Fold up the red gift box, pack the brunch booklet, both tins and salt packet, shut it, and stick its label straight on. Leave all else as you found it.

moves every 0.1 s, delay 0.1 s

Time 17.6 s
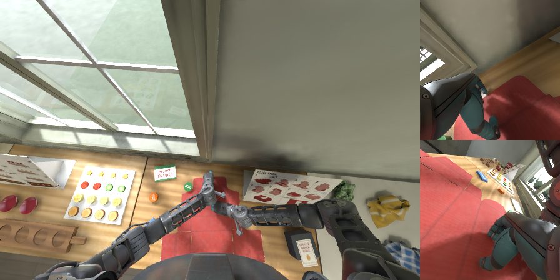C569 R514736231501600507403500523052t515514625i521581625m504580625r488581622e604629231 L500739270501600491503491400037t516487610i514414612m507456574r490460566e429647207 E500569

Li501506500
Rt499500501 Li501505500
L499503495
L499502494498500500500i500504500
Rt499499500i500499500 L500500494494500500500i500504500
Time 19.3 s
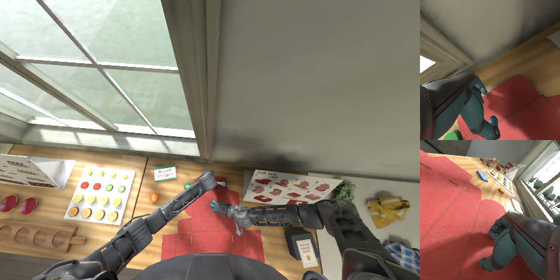C569 R513736231501600507403500522052t515513624i521581625m504580625r488581622e604629231 L500733269501591459503459409036t516487610i515416610m507456574r490460566e431647213 E500569

L501491485506500500500
L501492485509500500500i502516497
Rt498499501 L501495489511500501500i502513498
Ri500498501 L500498505513500501500i499494502
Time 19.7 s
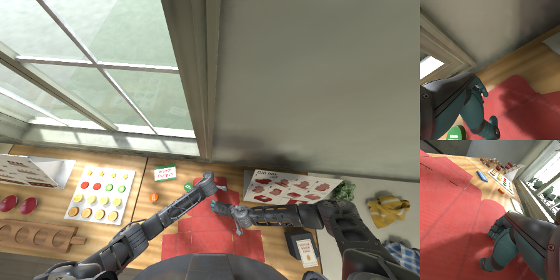C569 R513736231501600507403499522052t515513624i521581625m504580625r488581622e604629231 L500729265501594467503467406029t516487610i517429608m507456574r490460566e427647208 E500569

L500504512512500500500i498490503
L499509513509500500500i499491502
L499512513506500500500e503501508
Rt500499500 L500515513i500498500e505501511
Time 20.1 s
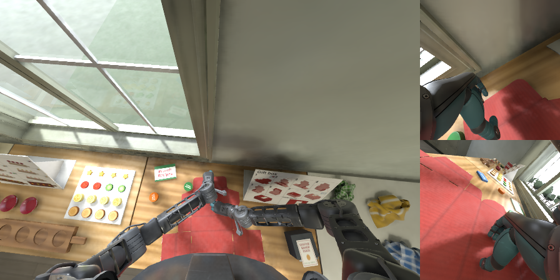C569 R513736231501600507403499523052t514513624i521580625m504580625r488581622e604629231 L500730269501599483504483401033t516487610i515422610m507456574r490460566e427647207 E500569

L500514509e506500509
L500507504
Rt500499501
hold
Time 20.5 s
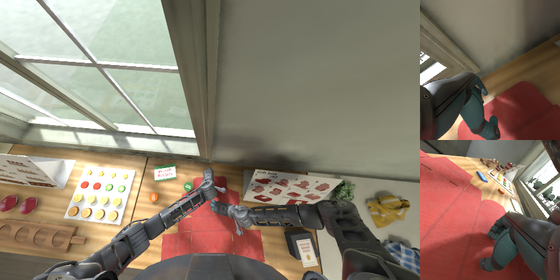C569 R513736231501600507403499522052t515513624i521580626m504580625r488581622e604629230 L500735274501599486503486401034t516487610i516420610m507456574r490460566e429647210 E500569

Ri501499500
L500503500
L499507500
L500510500
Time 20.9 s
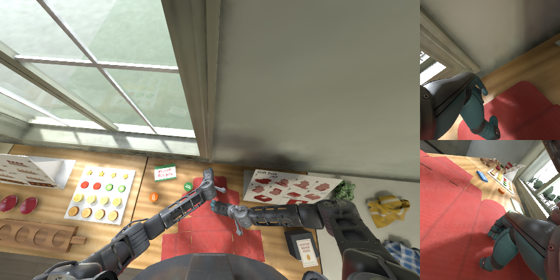C569 R513736231501600507403500523052t515514624i521581625m504580625r488581622e604629231 L500736273501599486503486401034t516487610i515420610m507456574r490460566e429647210 E500569

L500511499
L500508499
hold
Rt500498500
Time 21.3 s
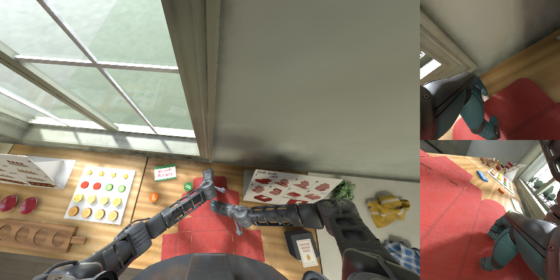C569 R513736231501600507403500523052t515514625i521581625m504580625r488581622e604629231 L499739274501599486503486401033t516487610i516421610m507456574r490460566e431647211 E500569

hold
Li499498502
Ri500498501 L500502496
L500501492501500500500
L500501488i499498502
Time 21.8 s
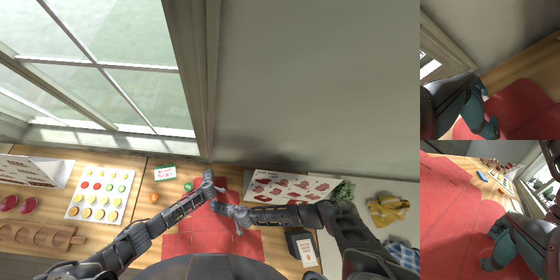C569 R513736231501600507403499522052t515513624i521580625m504580625r488581622e604629231 L500739273501599487504487401034t516487610i515420610m507456574r490460566e431647210 E500569

Rt500499501 L500502485501500501500i500499501
L500503487502500501500
Ri500499500 L500503491
Li500501500
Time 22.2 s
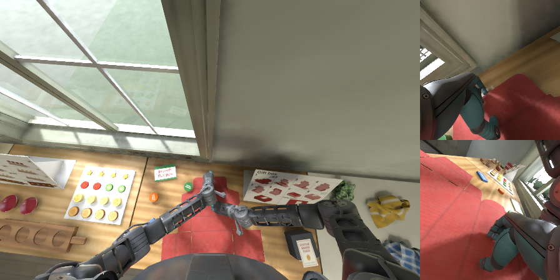C569 R513736231501600507403499522052t515513624i521580626m504580625r488581622e604629231 L500739269500600491504491401035t516487610i515417611m507456574r490460566e430647207 E500569

Li500503500
hold
L500502495i500504500
L499503492
L499502491497500500500i501505500
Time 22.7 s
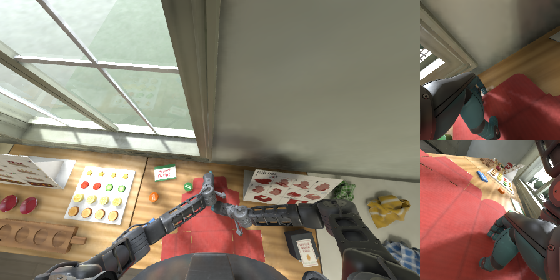C569 R513736231501600507403500522052t515513624i521580625m504580625r488581622e604629231 L500739269500600491504491401035t516487610i515417611m507456574r490460566e430647207 E500569

L499500492494500500500
L500499493491500500500i501508499
L500498494490500500500i501510499
L500497494490500500500i501511498
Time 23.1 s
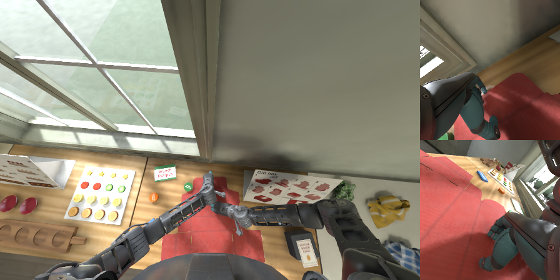C569 R513736231501600507403500522052t515513624i521580625m504580625r488581622e604629231 L500738268501599484504484401037t516487610i515414611m507456574r490460566e429647207 E500569

L500497493490500500500i501512498
L501497493489500499500i501513498
L501497492489500499500i501513498
L500497491489500500500i501514498
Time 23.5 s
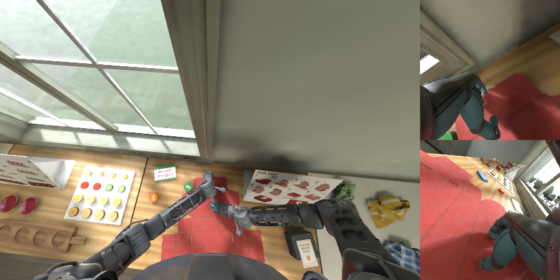C569 R513736231501600507403500522052t515513624i521580625m504580625r488581622e604629231 L500736268501596471504471404036t516487610i515415610m507456574r490460566e430647210 E500569

Rt499499500 L500497491490500500500
L500497490492500500500i502515498
L500496488494500500500
L501494486498501500500i502515499e494500498
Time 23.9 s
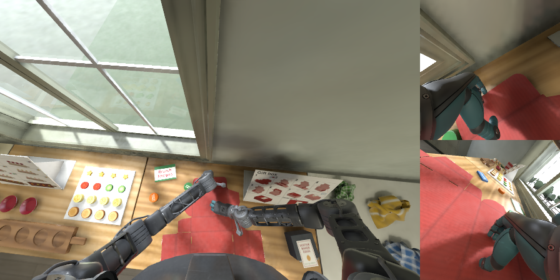C569 R513736231501600507402499522052t515513624i521580625m504580625r488581622e604629231 L500733268502592460504460409035t516487610i515417610m507456574r490460566e430647212 E500569

L501493484502501501500
L501493483506500501500i502515499
L501494484509500500500
Rt498499501 L501497489511501500500
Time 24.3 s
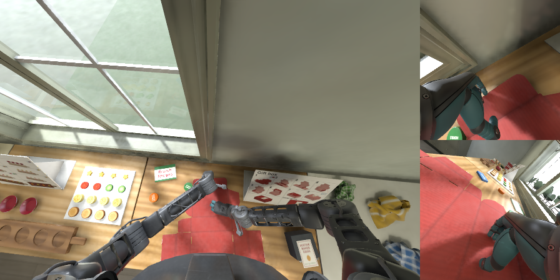C569 R513736231501600507403499522052t515513624i521580625m504580625r488581622e604629230 L500729267501594465504465406034t516487610i515419610m507456574r490460566e427647210 E500569

Ri499499501 L501503497511501501500i501512498
Rt499500501 L501507505510500501500i501509498
L500510510508500500500i501506498
L500513512506500500500i500503499
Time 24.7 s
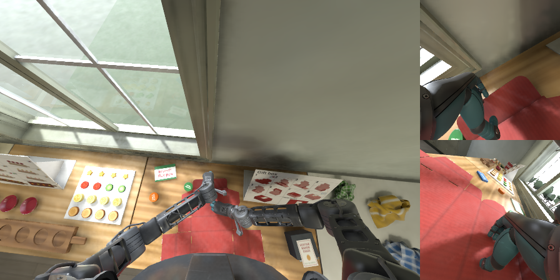C569 R513736231501600507403499522052t514513625i520580626m504580625r488581622e604629231 L499729268500598481504481402030t516487610i516427610m507456574r490460566e426647207 E500569

L500515512i500500499
Ri501499500 L500513510i499496500
Li499491501
Ri501499500 L500502501i499492502
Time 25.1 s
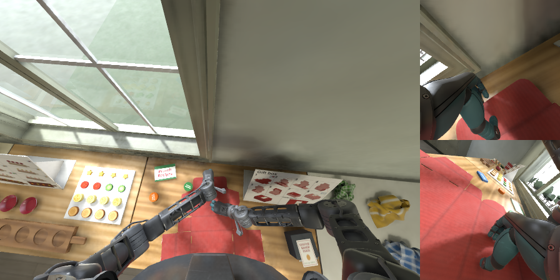C569 R513736231501600507403499522051t514514625i520580626m504580625r488581622e604629231 L499735273500599486504486401030t516487610i516429609m507456574r490460566e429647209 E500569

Rt500498500 Li499494501
hold
hold
L500499497t500502503i500496506
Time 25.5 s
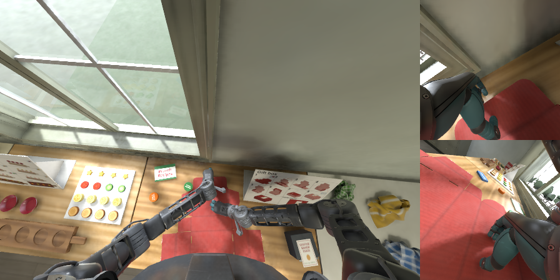C569 R513736231501600507403499522052t515513624i521580625m504580625r488581622e604629231 L499735274500599486504486401034t516487610i515420611m507456574r490460566e429647210 E500569

Ri501499500 L500498495t500506511i500493515
L500498494t498509514
Rt500499501 L500499495t499507510
L500499495t501504504i500498501
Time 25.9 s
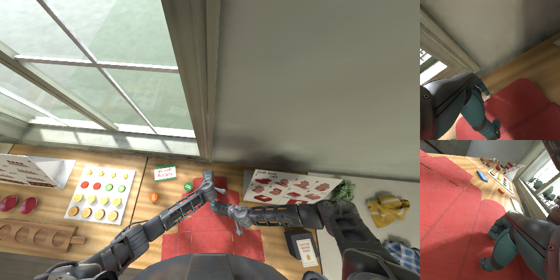C569 R513736231501600507403500523052t515513624i521581625m504580625r488581622e604629231 L499735272500599486504486401044t515493620i515412624m507456574r490460566e429647208 E500569

L500498494
L501497492
L501497491t499500500i500499500
Rt500498500i500498501 L500494491
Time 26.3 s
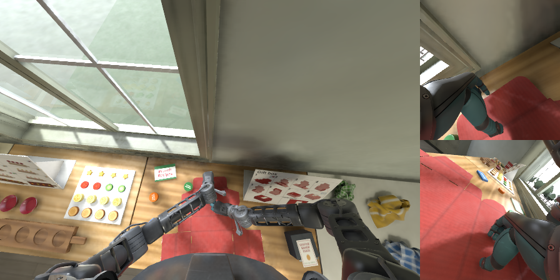C569 R514736231502600507403500523052t515514624i521581625m504580625r488581622e604629231 L500734269500599486504486401049t516497624i515410625m507456574r490460566e427647206 E500569

L500490492500501500500t499500500
L500488490500502500500e490499497
L500488488500504500500
L499488485500506500500
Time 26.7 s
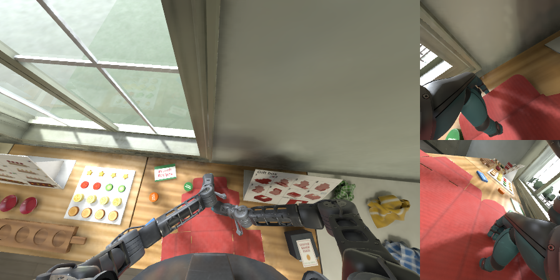C569 R513736231501600507403499522052t515513624i521580625m504580625r488581622e604629231 L499730266500599486503486401050t515497624i515406625m507456574r490460566e425647204 E500569

L499489482499507500500i500506501
Rt500499501 L498491480499509500500
L497492477499512500500i501512502
L497495474499514500500i501514502
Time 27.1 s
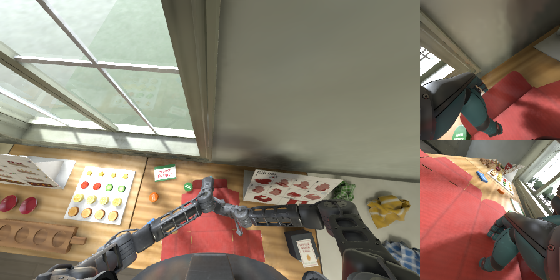C569 R513736231501600507403499522052t515513624i521580626m504580625r488581622e604629230 L499725260499599487492487401054t515497624i514400624m507456574r490460566e419646202 E500569

L497498472499514500500i502517502
L497501473499512500500i502516502
L497503476499511500500i502512501
L498506476498510500500
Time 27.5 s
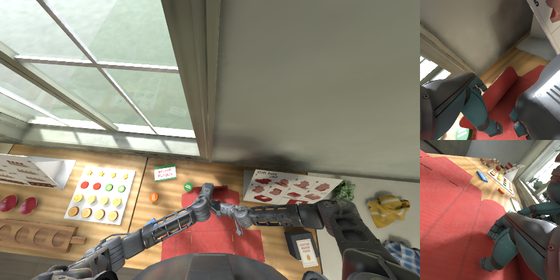C569 R513736231501600507403499522052t515513624i521580626m504580625r488581622e604629231 L497722250496599488472487405049t515497624i515410625m507456574r490460566e410643199 E500569

L498507480498507500500
L499503498499499500500
Ri500499500 L500498517500491500500i500506500e508503506
L498500526502487500500i500504500
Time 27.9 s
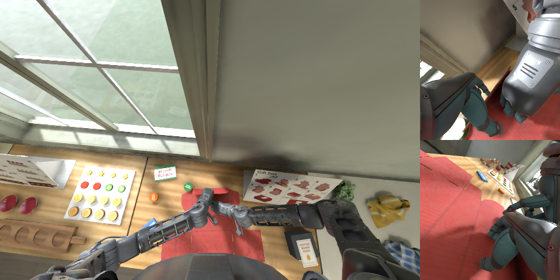C569 R513736231501600507403499522052t515513624i521580626m504580625r488581622e604629231 L497723246496599487466487407047t515497624i516414626m507456574r490460566e408643199 E500569

Rt500499500 L493504526504486500500i499501500
L490508524505486499500i499499500
L488510525506486499500i499498500
L487510525507486500500i500496500
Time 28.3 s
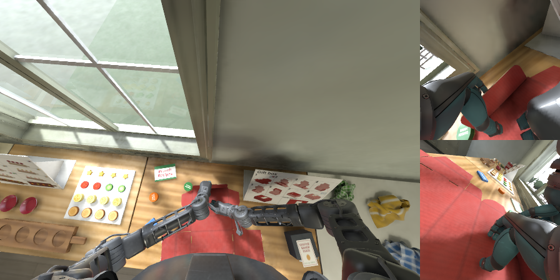C569 R513736231501600507403499522052t515513624i521581625m504580625r488581622e604629231 L494725257498600492486492401046t515497624i515416626m507456574r490460566e412644200 E500569

L488509523507487500500i500495500
L493505514504492499500i500496500
L498502505501497500500
hold
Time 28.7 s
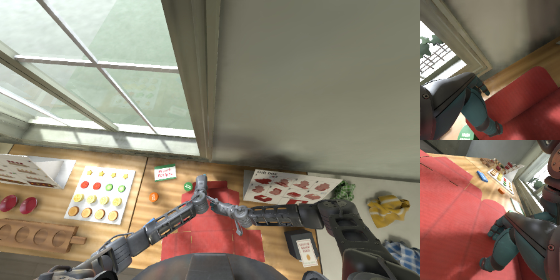C569 R513736231501600507403499522052t515513624i521581625m504580625r488581622e604629231 L490728267500600500503500400049t515497624i515410626m507456574r490460566e416645199 E500569

hold
R507498494 L500501499t500499499i500502497
R508484484502500499500i501498501 L500502499t500495492i500503495
R504479471502500501500i500498500 L501503499i500504492
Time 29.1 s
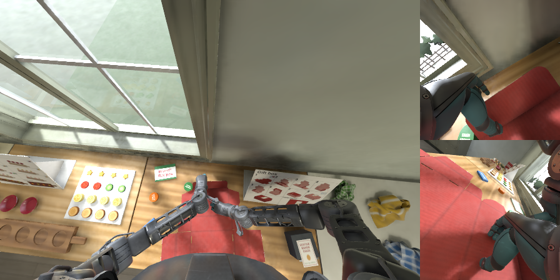C569 R515736230502600508403500523052t515513624i521581625m504580625r488581622e606629230 L489729267500600500504500400048t515496624i515411625m507456574r490460566e417645199 E500569

R502484462503500501500t500501500i500501500e511499476 L500504500t500497493i500504492
R502493455504501501500e507503469 L500504500t500495491i500504492
R502498451504501501500e504505464 L500503500t500494491i500504492
R503501448504501502500e501505463 L500504499t501494493i501504493
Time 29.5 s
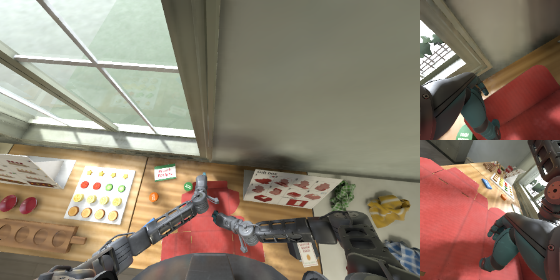C569 R516729212501599513403498523052t515513624i521580626m504580625r488581622e611629216 L490730267500600500503500400036t515488613i515418613m507456574r490460566e417645200 E500569

R504501449505500502500e499504466 L500504500t501495496i501505496
R504501449505500501500e497504469 L500503500t501495498i501505498
R503501449505501501500e494505471 L500501499
R502501449505501502500e492505473 Lt500495500i500505500
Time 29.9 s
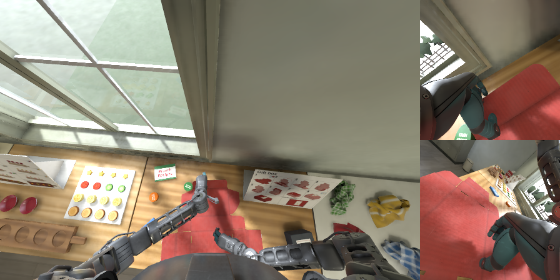C569 R518729193499598518403495523052t515513624i521580626m504580625r488581622e610630205 L490731267500600500504500400028t516482607i516424608m507456574r490460566e418645200 E500569

R503501450504500502500e490505475 Lt500496500i500505500
R504502451504500501500e488505476 Li500505500
R503503455504500501500e486506477 Li501505500
R503511472503500501500e486507486 Lt501499500i501505500
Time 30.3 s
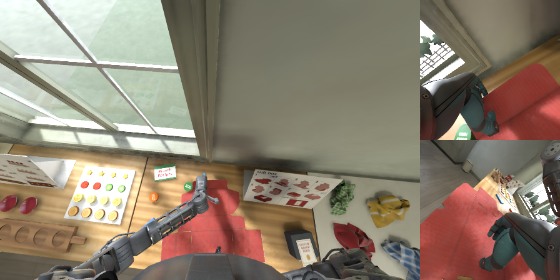C569 R519730169497597526403491524052t515513624i521580626m504580625r488581622e605633191 L490731267500600500503500400019t516477607i517430608m507456574r490460566e418645200 E500569

R504520492 L500500500t501497500i501505500
R506522504 L500500500t500496500i500505500
R507519506 Lt500496500i500505500
R506514507 Lt500496500i500500499
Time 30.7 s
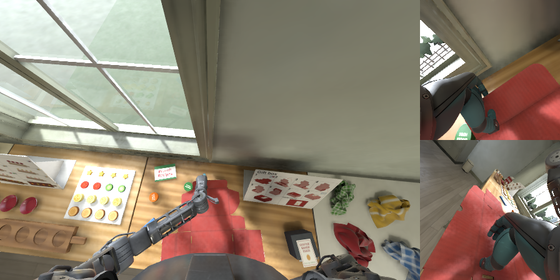C569 R520735164496596528403489523052t513513624i521580626m504580625r488581622e601635190 L490731267500600500504500400014t517475607i518435608m507456574r490460566e418645200 E500569

R505513510t505497501 Li500499499
Rt506495502 L500501500t501497499
Rt507494502 Lt500496500
R503512510t508493502 L500500499
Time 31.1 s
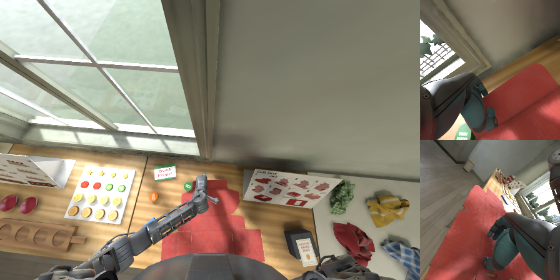C568 R524737164498596526403491523048t511517623i521580626m504580625r488581622e604636192 L492732267500600500504500400010t517470607i517435608m507456574r490460566e420646200 E500569

Rt509493502 Lt500497500
Rt509492502
Rt510492502 Lt500498500
Rt510491502
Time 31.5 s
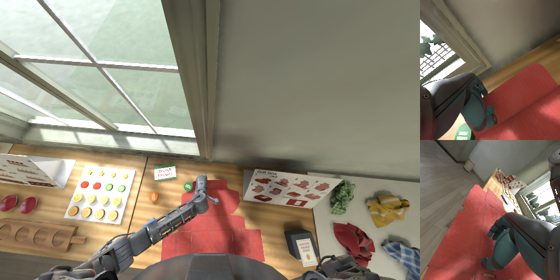C568 R524737165498596526403492523049t512516624i521580626m504580625r488581622e604636192 L492732267500600500504500400006t517466607i517434608m507456574r490460566e420646200 E500569

Rt511491502 Lt500502499i500502499
Rt511491502 Lt501496497i501507497m500501499r500500498
R505512508t512491502 Lt502489493i503513493m500500497r500500497
R505512507t512490502 Lt502485492i503517491m500500497r500500497
R504512506t512490501 Lm500500497r500500497
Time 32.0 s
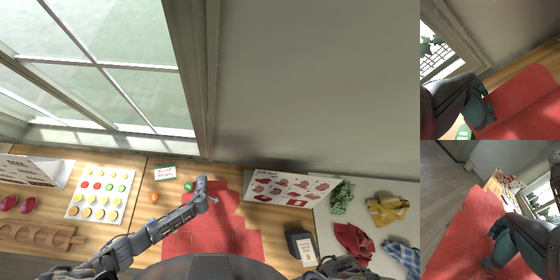C568 R523737165498596526403492523050t513515625i521580626m504580625r488581622e604636192 L492732267500600500504500400000t519459602i519440606m507457570r490460564e420646200 E500569

Lt501491496i503513493m500500497r500500497
Rt513490500 Lr500500497
Lt501490496i503514493m500500497r500500497
Rt513490500 L500499501m500500497r500499497
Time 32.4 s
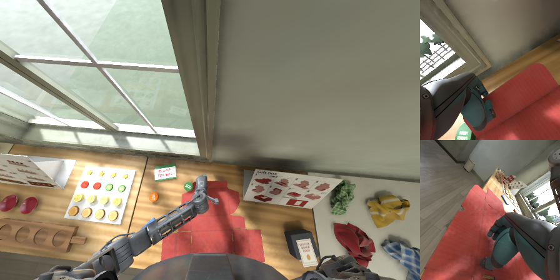C568 R523737165498596527403492523051t513514625i521580626m504580625r488581622e604636191 L492732267500600499504499400000t519457601i518441606m507456566r490460560e420646200 E500569

Rt513490500 L500485500i503515492e492498500
Rt514490500 L500468498t501489495i503516491m500499498r500499498e486496497
Rt514490500 L500454495t501487493r500499499e484495492
L501448489501500500500e484494487
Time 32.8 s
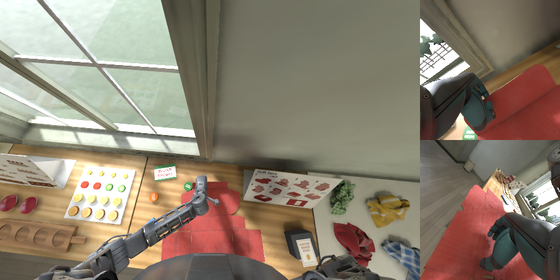C568 R523737165498596527403492523051t514514624i521580626m504580625r488581622e604636192 L492723265500600499504499400000t519459603i519443607m507456563r490459557e417646199 E500569

R506512505t514490500 L501445481502500500500r500499499e485493483
Rt515490500 L501444474503500500500e486492480
L501446467504501500500t501484490i502515490r500499499e487491477
L502449461505501501500e488490475
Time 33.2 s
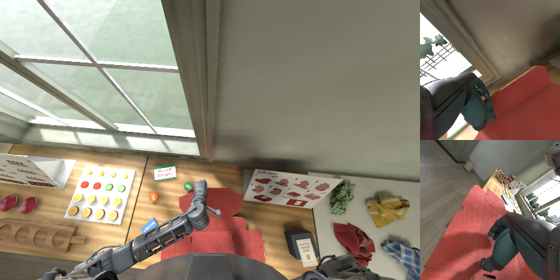C568 R523737165498596527403492523051t514514624i521580626m504580625r488581622e604636192 L492697253500600503504503400000t519458604i520444607m507455563r490457556e409642189 E500569

L502454454507502501500e488488474
Rt515490501 L502459449508503500500e486485473
L503466444509504500500e486484473
Rt515489501 L503472441511504500500
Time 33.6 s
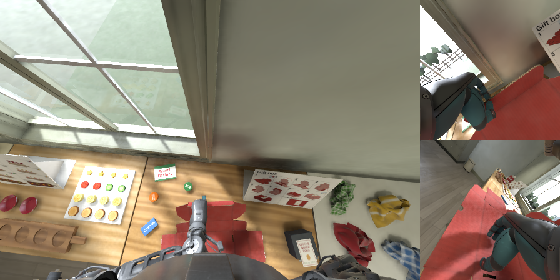C569 R520735164498596527403492523051t515514624i521580626m504580625r488581622e602635190 L491679234500599513500513401000t519458605i519444607m507455563r490457555e402636180 E500569

L503479438512505500500
L503485436513505500500
L503492435514505499500e496488483
L503497434514505499500e501492486
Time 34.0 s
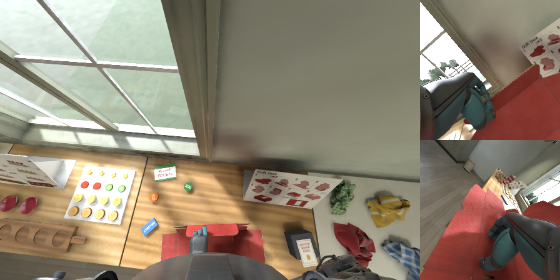C569 R520736164498596527403492523052t515513624i521580626m504580625r488581622e602635190 L492670208502595531494531405000t519458605i519444607m507455563r490457555e398628169 E500569

Rt515490500 L503504435512505499500
L503510435511505499500t502483488
L503517438510504499500
L503523440509504498500
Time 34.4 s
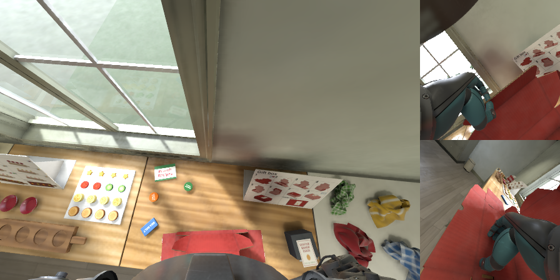C569 R520736165498596527403492523052t515513624i521580626m504580625r488581622e602635190 L493672181506587549489549414000t520458605i519443607m507455563r490457555e400626163 E500569

Rt515491500 L503527447508505499500
Rt514491500 L502529455507504500500
L502529463505503500500
L502527471503503500500e528499487
